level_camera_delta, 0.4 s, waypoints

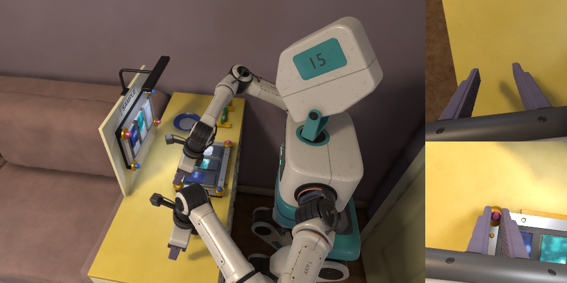R -132 817 651, -37 93 6, 17 1 99, 16. L -111 801 390, -24 97 4, 17 0 99, 56. Base. Camera 884, 0 69 72, 100 0 0

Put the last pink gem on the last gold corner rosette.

R500507500500500500484 L500500500500500500500 B500500500
